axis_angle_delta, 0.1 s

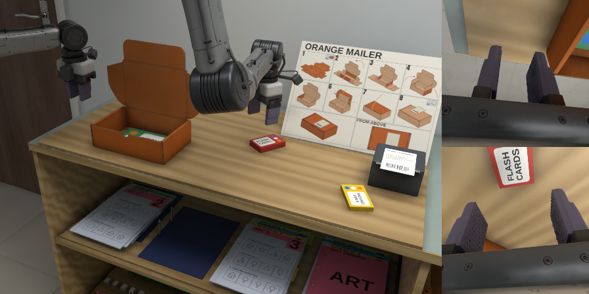R 341 -319 917, 0 0 -100, -57 -82 0, 75. L 186 197 939, 0 0 -100, 0 -100 0, 32. Base. Camera -733 -668 1404, 81 36 -47, 41 -91 2

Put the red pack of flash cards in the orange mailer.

right position: 0.6 -0.4 -1.5; rotation: 0.00 0.00 -1.00 0.5
left position: 0.0 0.0 0.0
base: 0.0 0.0 0.0
